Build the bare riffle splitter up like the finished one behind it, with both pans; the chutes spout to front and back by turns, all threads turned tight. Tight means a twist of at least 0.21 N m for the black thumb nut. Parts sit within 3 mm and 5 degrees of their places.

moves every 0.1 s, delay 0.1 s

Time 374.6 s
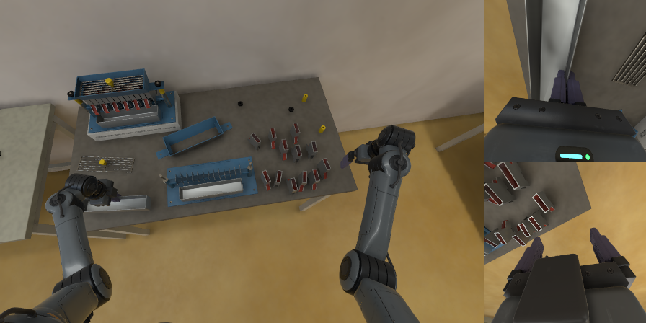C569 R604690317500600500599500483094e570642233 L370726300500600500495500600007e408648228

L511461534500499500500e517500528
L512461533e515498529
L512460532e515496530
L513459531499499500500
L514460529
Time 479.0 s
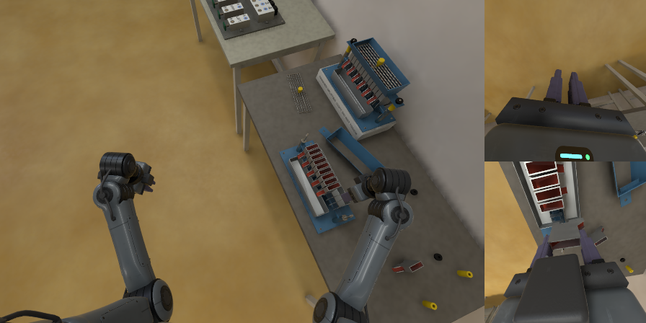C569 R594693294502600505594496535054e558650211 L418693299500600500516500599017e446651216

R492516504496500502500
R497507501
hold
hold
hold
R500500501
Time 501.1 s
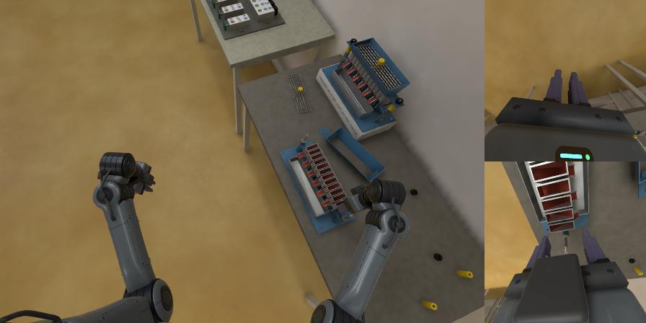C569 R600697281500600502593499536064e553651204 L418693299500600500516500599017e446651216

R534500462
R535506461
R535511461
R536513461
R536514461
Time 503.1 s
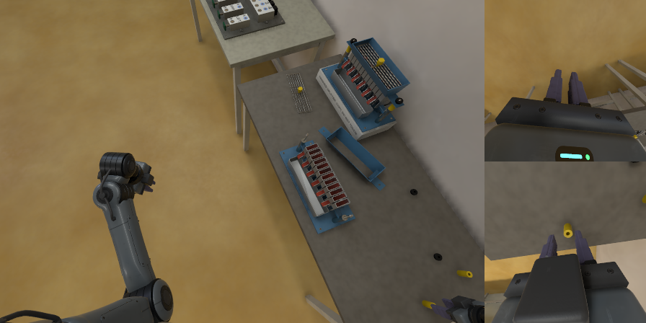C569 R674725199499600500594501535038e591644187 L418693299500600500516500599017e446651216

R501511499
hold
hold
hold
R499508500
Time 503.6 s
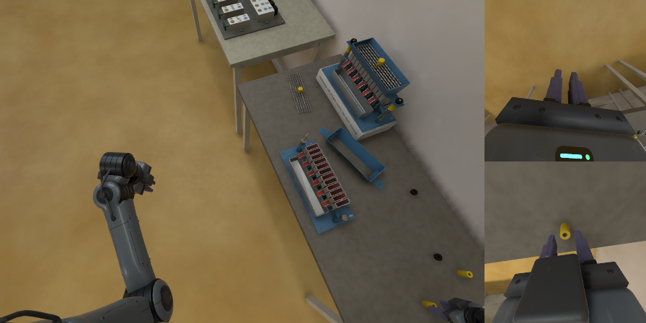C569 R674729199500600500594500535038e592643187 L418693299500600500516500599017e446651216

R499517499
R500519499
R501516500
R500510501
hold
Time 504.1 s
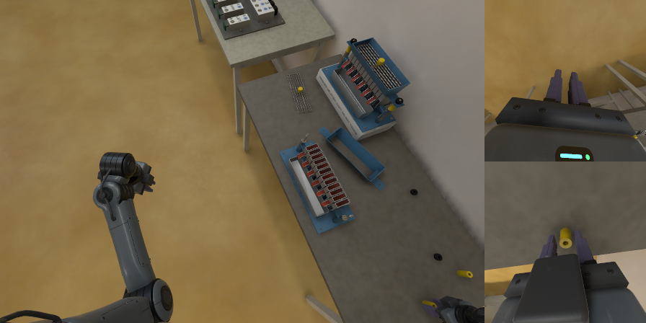C569 R674737199499600500594500535038e596642186 L418693299500600500516500599017e446651216

hold
R500500500500500500479
hold
hold
hold
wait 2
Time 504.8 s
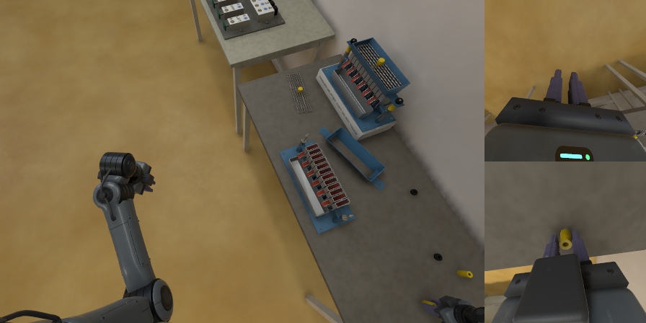C569 R674737199500600500594500535021e596642186 L418693299500600500516500599017e446651216

R500498500
R499488501
R497478503
R489473511
R479474521500500500500
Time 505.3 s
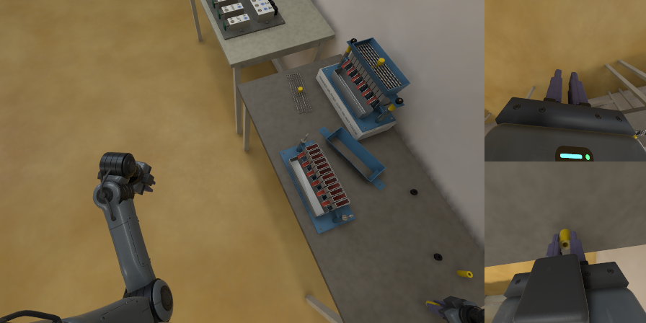C569 R672729201500600500594500535021e590645187 L418693299500600500516500599017e446651216

R470477530
R466479535
R465480537
R465481536
R464481536
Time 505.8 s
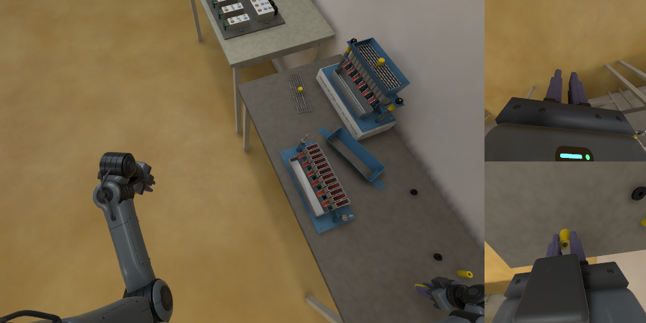C569 R654717219500600500594500535021e570651195 L418693299500600500516500599017e446651216

R464481537
R464481537
R465480536
R465480536
R465481536
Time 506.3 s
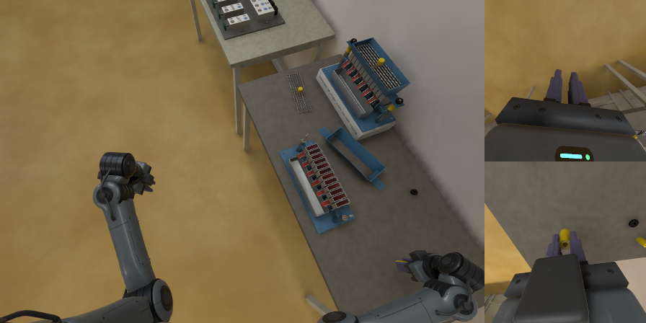C569 R636706237500600500594500535021e558651200 L418693299500600500516500599017e446651216

R465481536
R465481536
R465481536
R465481535
R465480535
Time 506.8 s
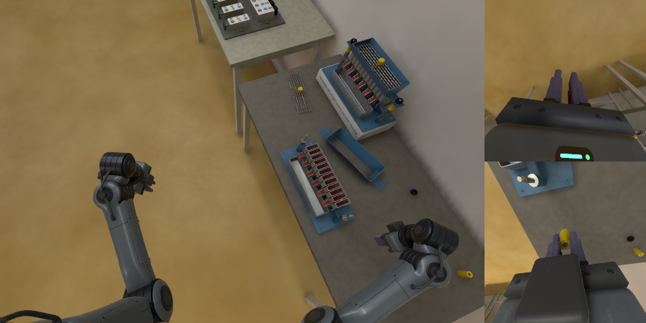C569 R617696257500600500594500535021e549651202 L418693299500600500516500599017e446651216

R466481535501500500500
R470487532503500499500
R475495526504500499500
R484506517501500500500
R492514508497500502500
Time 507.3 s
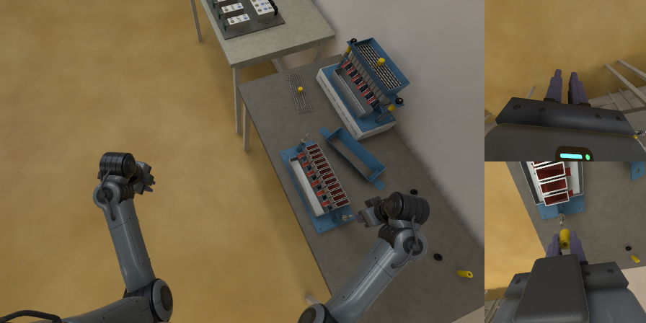C569 R600689273502600503594497535021e547651203 L418693299500600500516500599017e446651216

R497511503
hold
hold
hold
R500502500500499500500
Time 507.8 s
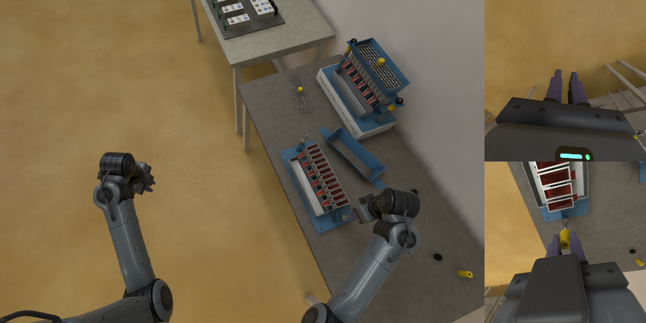C569 R599693275500600501594500535021e548651203 L418693299500600500516500599017e446651216

R500504500
R501505499
R501507499
R500511500
R499515500
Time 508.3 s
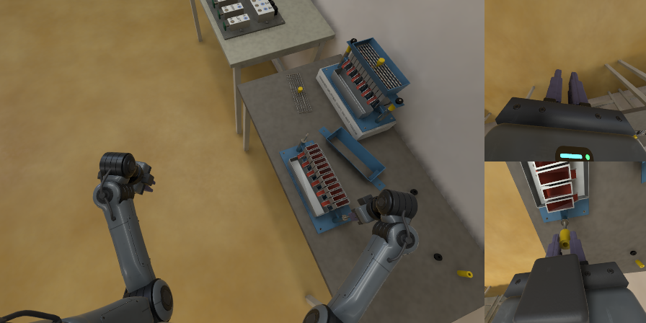C569 R599697274500600500593500536021e550651202 L418693299500600500516500599017e446651216

R500519500
R500521500
R500520500
R500518500
R500513500
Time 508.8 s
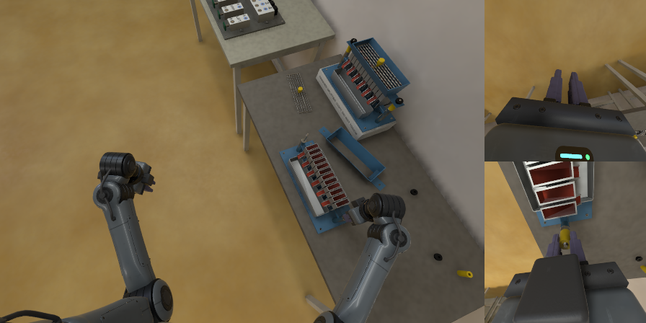C569 R599707275500600500593500536021e554652198 L418693299500600500516500599017e446651216

R500508500
R500504500
hold
hold
R500501500500500500511
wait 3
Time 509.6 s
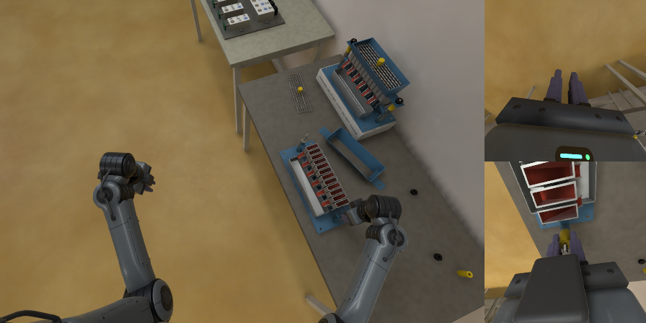C569 R599709275500600501593500536021e555652197 L418693299500600500516500599017e446651216

hold
hold
R500493500500500500506
R500482500
R502473499501501499500
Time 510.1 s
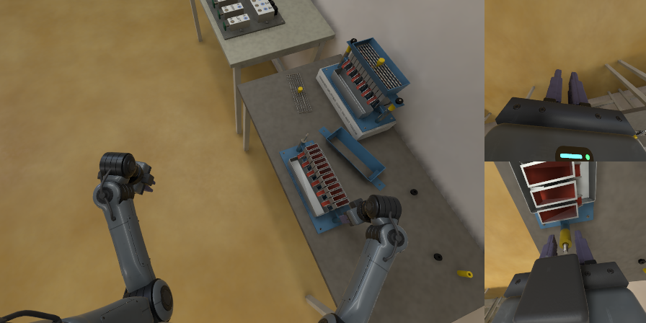C569 R599709274500600500593500536038e555652198 L418693299500600500516500599017e446651216

R506468498501502498500
R516473493501506498500
R530485488501512498500
R540496482501516498500
R547502479501518497500
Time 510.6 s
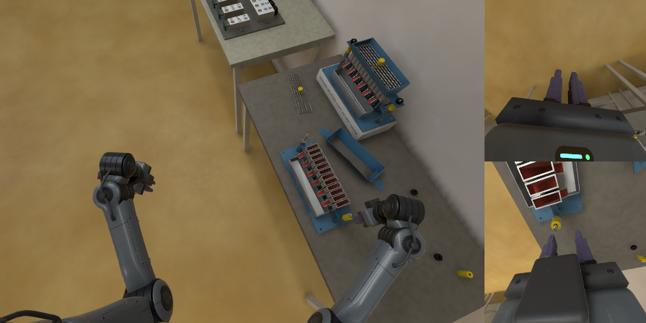C569 R607695271503600502597496526038e551651200 L418693299500600500516500599017e446651216

R549504478502519497500
R550504478503520497500
R550504478503520496500
R550503478503519496500
R549503478503519496500
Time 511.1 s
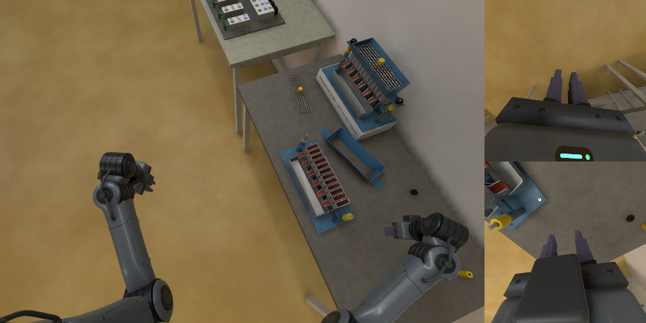C569 R636697258510599505598490486038e562651200 L418693299500600500516500599017e446651216

R549504479504519497500
R550505478504520497500
R550504478504520497500
R549503478505519496500
R549504479505519496500
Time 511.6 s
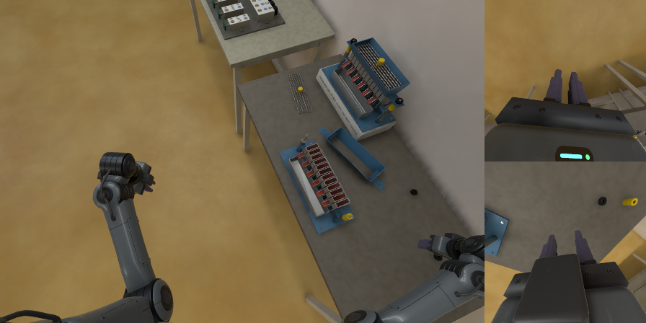C569 R661699247517598507587488453038e573650201 L418693299500600500516500599017e446651216

R549504479505519497500
R550503478506519497500
R550504478506519497500
R549504478506519498500
R549503479507518498500
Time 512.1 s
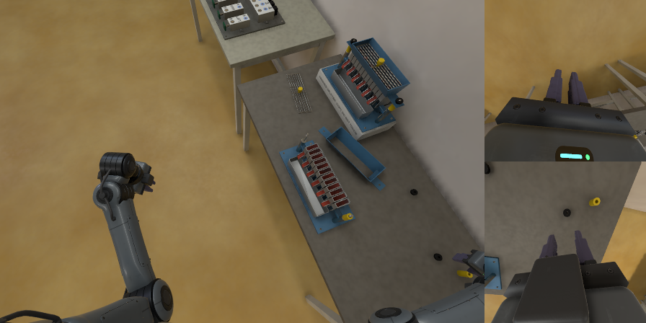C569 R691702234525596510561492421038e592643204 L418693299500600500516500599017e446651216

R548503479507518497500
R541503482505516497500
R530502487504511498500
R518501492503507499500
R507501496
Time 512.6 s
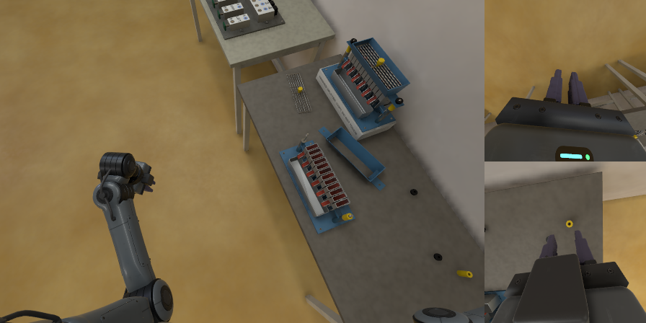C569 R713703225532594512537500407038e608634205 L418693299500600500516500599017e446651216

R501501499
hold
hold
R500502500 L500502500
R500507500e500507501 L500507500e500507500
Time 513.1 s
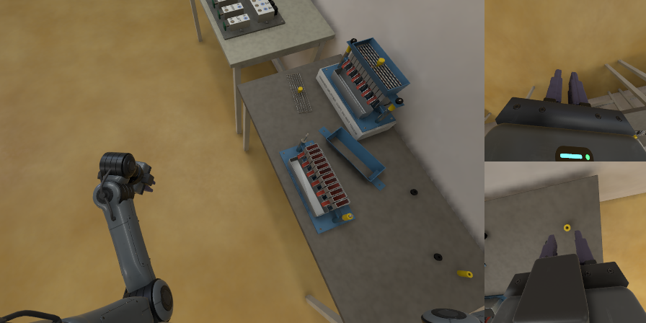C569 R714704224532594512535500406038e608634205 L418694299500600500516500599017e446651216

R500515500e500516501 L500515500e500516500
R500522501e500521500 L500522500e500521500
R500526500e501520500 L500526500e499521499
R500524500e501519500 L500524500e499520499
R500520500e500519500 L500520499e500520499
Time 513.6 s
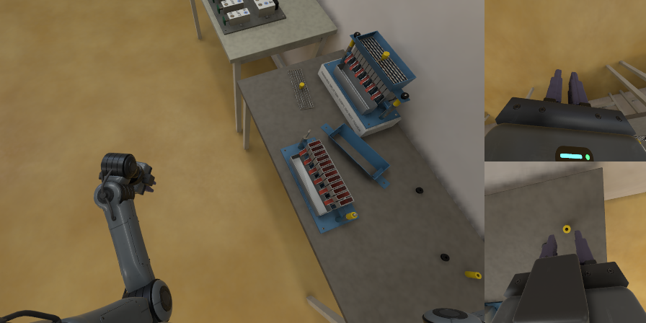C569 R711704226532594512535500406038e606631207 L416694301500600500516500599017e443649218

R500519500e500520500 L500520500e500520500
R500519500e500520500 L500520500e500520500
R500519500e500520500 L500519500e500520500
R500519500e500520500 L500518500e501520500
R500515500e499521500 L500515500e502520501
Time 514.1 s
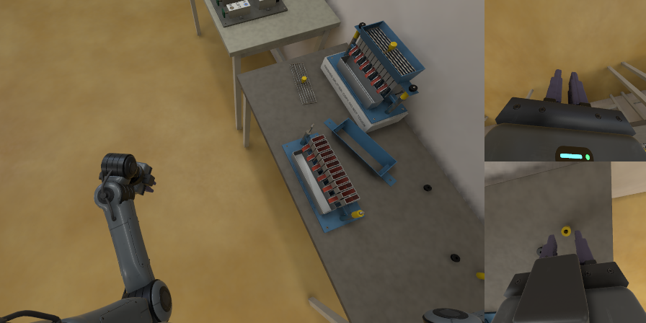C568 R712705222532594512535500406038e607633204 L416695298500600500517500599017e443650215

R500507500e498515500 L500507500e502514502
hold
R500500500
hold
hold
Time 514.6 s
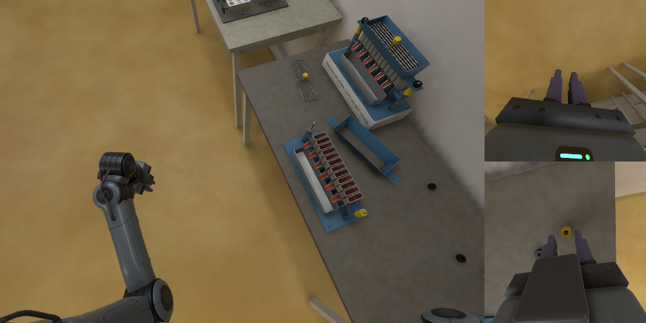C569 R710704226532594512536500407038e605634207 L414693300500600500516500599017e443651217

R502509500 L500501500
R505518501
R507520502
R506517502500500500479
R503510501
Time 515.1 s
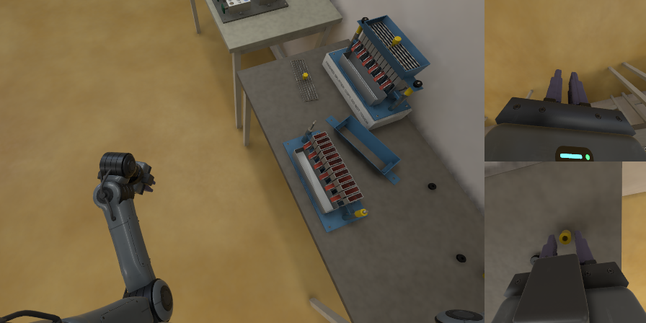C569 R713712227532594512536500407038e611629207 L414694300500600500516500599017e442651217

hold
R500501500
hold
hold
R499499501
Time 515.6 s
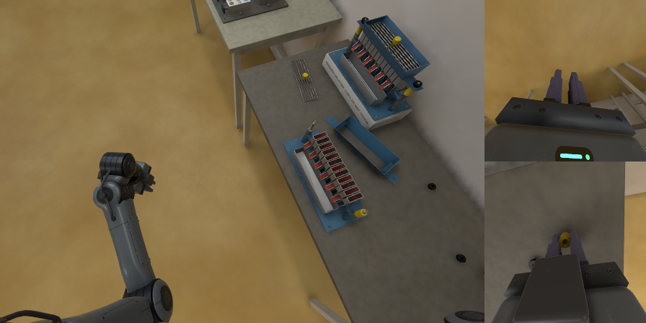C569 R713712227532594512536500407021e612628207 L414694300500600500516500599017e442651217

R499489501
R497478503500498500500
R488474511499494501500
R477476520498489502500
R467482529497484503500
